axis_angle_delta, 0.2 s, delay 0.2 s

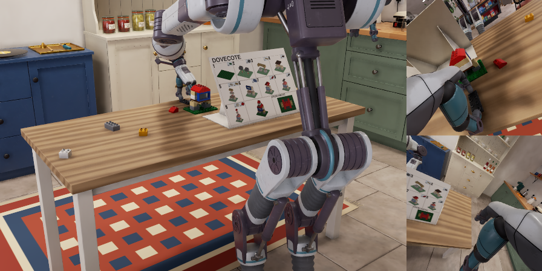R 405 -489 352, 0 0 -100, 100 0 0, 119, tips 21 -14 152, 30 130 154, 6 130 155. L 804 159 10, 0 0 -100, 90 45 0, 32, tips 23 -22 140, 23 -94 141, 9 -55 89. Base. Camera -1159 608 594, 90 -25 -35, -26 -97 0

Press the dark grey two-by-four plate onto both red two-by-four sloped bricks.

right position: 0.0 0.0 0.0
left position: -0.2 -0.1 4.7; rotation: -0.98 0.21 0.05 0.1; gripper: 1.8; thumb: 0.0 -0.4 -0.2; index: 0.0 0.4 -0.2; middle: 0.0 0.0 0.0
base: 0.0 0.0 0.0
